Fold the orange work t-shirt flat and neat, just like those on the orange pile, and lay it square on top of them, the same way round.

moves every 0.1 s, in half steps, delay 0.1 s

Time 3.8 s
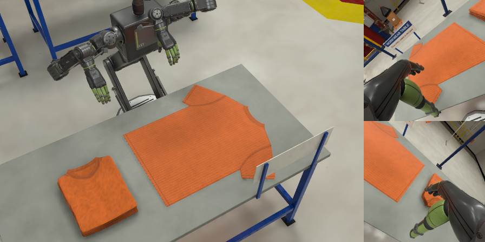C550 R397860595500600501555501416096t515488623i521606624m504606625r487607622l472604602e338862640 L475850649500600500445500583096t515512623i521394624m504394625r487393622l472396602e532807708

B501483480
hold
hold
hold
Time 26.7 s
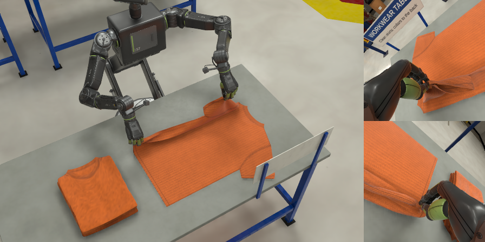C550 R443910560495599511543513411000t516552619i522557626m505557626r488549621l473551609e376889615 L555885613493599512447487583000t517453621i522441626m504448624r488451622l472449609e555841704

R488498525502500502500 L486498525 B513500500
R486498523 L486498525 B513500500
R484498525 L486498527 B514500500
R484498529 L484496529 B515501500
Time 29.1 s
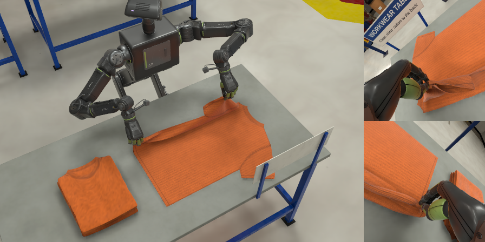C550 R443910560494599512543514411000t516552619i522557626m505557626r488549621l473551609e367889595 L555885613493599511447486584000t517453621i522441626m504448624r488451622l472449609e583840695

R491498515 L493498515 B507500500
R491498513 L493498515 B507500500
R495498510 L495498512 B505500500
R499498508 L497498508 B504500500
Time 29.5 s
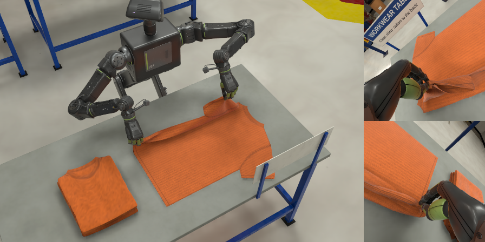C550 R443910560494599512543514411000t516552619i522557626m505557626r488549621l473551609e367888594 L555885613493599512447486584000t517453621i522441626m504448624r488451622l472449609e585840694

R497496508 L496498506
L496498504 B502500500
hold
hold
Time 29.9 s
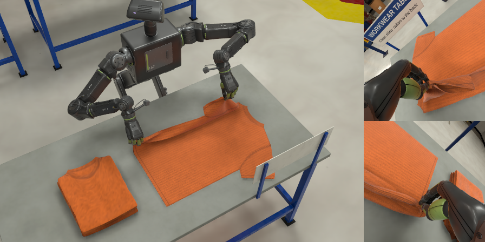C550 R443910561494599513543514411000t516552619i522557626m505557626r488549621l473551609e367888593 L555885613493599512447486584000t517453621i522441626m504448624r488451622l472449609e585840694

hold
hold
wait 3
R498498496500502500500 L508500497
R497500492500504500500 L516500493500498500500
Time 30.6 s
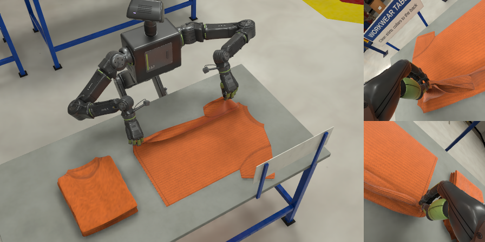C550 R443910560494599513543514411000t516552619i522557626m505557626r488549621l473551609e367888593 L555885613493599512447486584000t517453621i522441626m504448624r488451622l472449609e585840694

R501502490500506500500 L517504487
R505502490502508502500 L516510477502498502500
R507504487504512502500 L520518467504496504500
R507508483504516502500 L525526458504496504500
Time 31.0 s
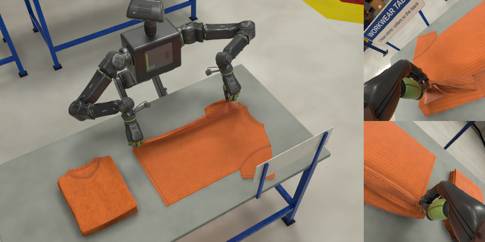C550 R444911558494599514538516409000t516552619i522557626m505557626r488549621l473551609e370889592 L559887608491599513446484582000t517453621i522441626m504448624r488451622l472449609e585841690

R509512483504518502500 L527534456504496502500
R509512483506520502500 L527538456504496502500
R509514485508520501500 L525542460504494504500
R507514483506520502500 L523548462504494504500
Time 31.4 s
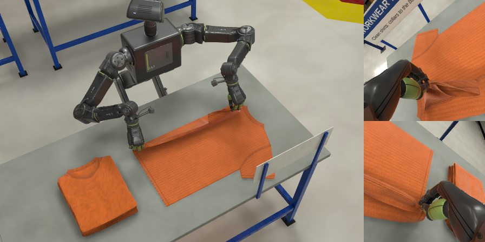C550 R446914554495598520524520405000t516552619i522557626m505557626r488549621l473551609e376892589 L565895598488598517443480580000t517453621i522441626m504448624r488451622l472449609e583845681

R505518486506520502500 L520552465504496504500
R505518490508520501500 L518554471506496506500
R505518490508518501500e515500491 L516556477506494506500
R503520492508518501500e507490489 L515558481504494504500
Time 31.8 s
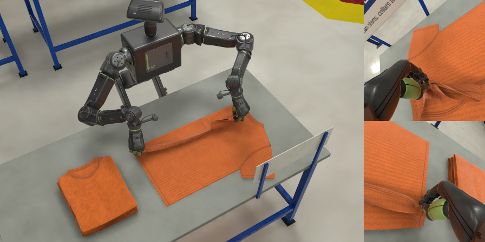C550 R447918551497597525511526404000t516552619i522557626m505557626r488549621l473551609e380894588 L569906592484597521442474577000t517453621i522441626m504448624r488451622l472449609e581849675

R500518494506518500500e508494493 L509554485504496504500
R500518496506518500500 L507550489504496504500
R500516500506514500500 L504542496504496504500
R500510500504510500500 L502532500504496504500
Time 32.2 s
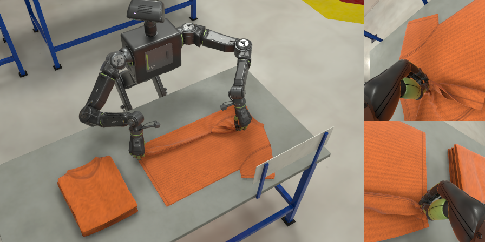C550 R448923549501595531498531405000t515552619i522557626m505557626r488549621l473551609e381894587 L571918588480595524440469574000t517453621i522441626m504448624r488451622l472449609e579854670

R500506500504508500500 L502520500
L500512502
R498500502 L500504502500500500500
hold
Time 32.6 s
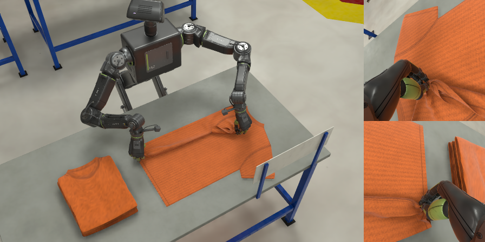C550 R448925549503594534492534406000t515552619i522556626m505557626r488549621l473551609e382895587 L572924587478594526439466572000t517453621i522441626m504448624r488451622l472449609e578857668

R500498502
hold
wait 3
R500498498498500500500t505528482i497473487 L502498500498500498500t504466478
R500498494494500500500t503517491i498480491m500490495r500503500l500503500 L504498496496500496500t502477487i498522491m501505497r500497500l500497500
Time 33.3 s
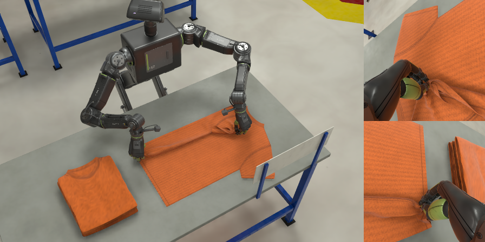C550 R448925549503594534493534406000t515552619i522556626m505557626r488549621l473551609e382895587 L572924587478594526439466572000t517453621i522441626m504448624r488451622l472449609e578857668

R498498494492500501500t501497501i499494497m499498498r500508500l499506500 L506498496494500496500t499498498i499509496m501498500r500493500l500493500
R498498494492500501500t500483505i499502499m499503499r500509500l500508500 L506498496494500496500t498513503i499500499m500492502r500489500l500490500
R499498492494502500500t500478505i498506499m500505499r500510500l500509500 L506498496496500494500t498516503i499497499m500490502l500492500
R499498492494502500500t500479504m501504499r500506500l500507500 L506500496496500494500t498517503m500492501r500493500l500493500
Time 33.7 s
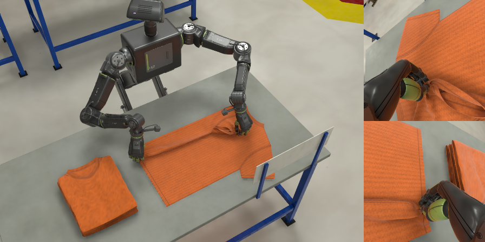C550 R448925547502596529492529405000t515543622i522557625m504559625r488557621l472558609e382894588 L573924586481596522438471573003t516460623i521442625m504442625r488442622l472440609e579857669

R499498492492500501500t500489501i499507500m500505500r500506500l500508500 L506498494494500496500i500495500m500495500r500495500l500494500
R498498494492500501500t500495500i500505500m500505500r500505500l500507500 L506498496494500496500i500495500m500496500r500495500l500494500
R500496494494500500500t500498500i500504500r500505500 L506498496494500494500t500502500i500496500m500497500r500495500l500495500
R499498492494500500500t500496500i500505500m500505500r500506500l500505500 L506498496494500494500t500503500i500495500m500496500r500495500l500495500
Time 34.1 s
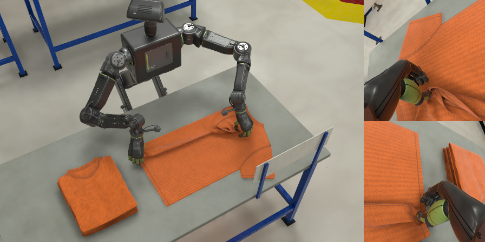C550 R447925544502597524492524403024t515527624i521566625m504566625r488566621l472568609e381894588 L575924584485597518437477574024t515473625i521434625m504434626r488434622l472432609e579857669

R499498492492500501500 L506498496496500496500t500503500i500496500m500496500r500496500
R498498494492500501500t500495500i500505500m500505500r500505500l500505500 L506500496496500496500t500504500i500496500m500496500r500496500l500496500
R500498494492500501500 L506500494494500496500t500504500i500497500m500496500r500496500l500496500
R500498494494500500500 L506498496494500496500
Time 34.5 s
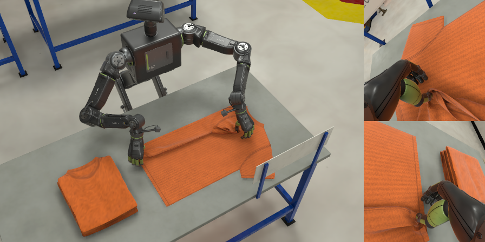C550 R447925542502598519492519402033t515523624i521571625m504571625r488572621l472573609e381894588 L576924582488598515437481575031t515476625i521430625m504430626r488429622l472427609e579858669

R499498492494500500500 L506498496494500494500r500499500
R497498492494500500500 L506498496i500499500
R498498496494500500500 L502498498498498498500
hold
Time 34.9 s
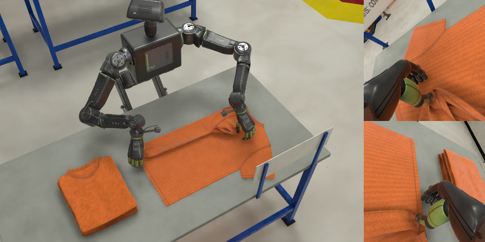C550 R447925540501599514492514401036t515522624i521572625m504572625r488573621l472574609e381894588 L577924581491599511436485576036t515479625i521428625m504428626r488427622l472425609e579858669

R500498502500500500500
hold
hold
hold
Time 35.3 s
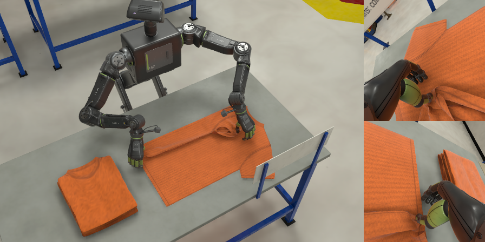C550 R447925540501599514492514401036t515522624i521572625m504572625r488573621l472574609e380894588 L577924581491599511436486575036t515479625i521428625m504428626r488427622l472425609e579858669

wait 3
R500498502498500500500 L500500502498502498500
R500498502496500500500 L500500500
R500502500494500500500 L500502498496504496500
R502504496492500501500 L500504494492506495500
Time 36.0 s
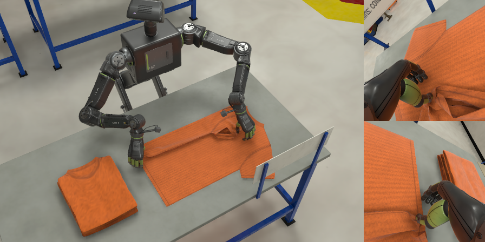C550 R447925540501599512492512401036t515522624i521572625m504572625r488573621l472574609e380894588 L577925580492599510437487576036t515479625i521428625m504428626r488427622l472425609e579858669

R501504492490500501500 L503504490490506495500
R503502488488500501500 L505502484489508493500
R503502484488500501500 L505502480491508493500e495500492
R505500480488500501500 L504500478492506495500e493502484
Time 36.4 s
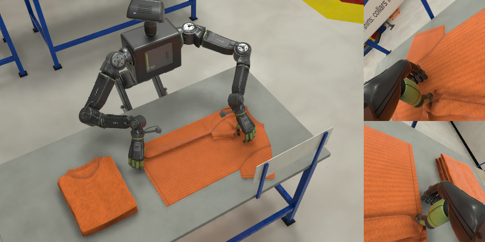C550 R448927536500600503492503400036t515522624i521572625m504572625r488573621l472574609e380895589 L579926576498600503441497581036t515479625i521428625m504428626r488427622l472425609e579859669

R504498478 L508496473e491502483
R504496476 L510498473498502498500
R504494476 L508494473
R506488475 L508490473
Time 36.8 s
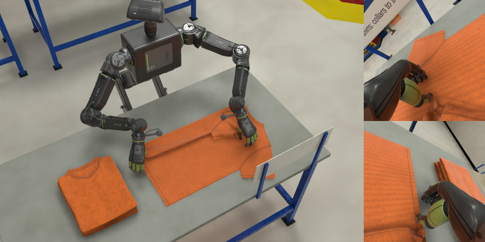C550 R449927531500600500492500400036t515522624i521572625m504572625r488573621l472574609e383895587 L581926570500600500443499582036t515479625i521428625m504428626r488427622l472425609e576860664

R506486477 L506488475
R506484477 L506484477
R507478479 L507478479
R509474481 L505474482
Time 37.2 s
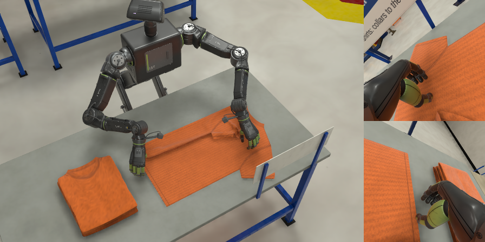C550 R450924526500600500492500400036t515522624i521572625m504572625r488573621l472574609e385894586 L582924565500600500443500582036t515479625i521428625m504428626r488427622l472425609e574859661

R509468483 L503470486
R509462485 L501466490
R509460489 L502464496
R509464491 L502464498
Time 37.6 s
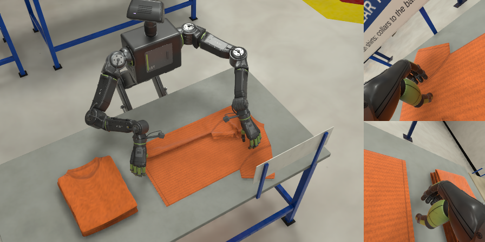C550 R453916521500600500492500400036t515522624i521572625m504572625r488573621l472574609e390891582 L583916561500600500443500582036t515479625i521428625m504428626r488427622l472425609e572856658

R506472496 L500474500
R504482498 L500482502
R502490500
hold
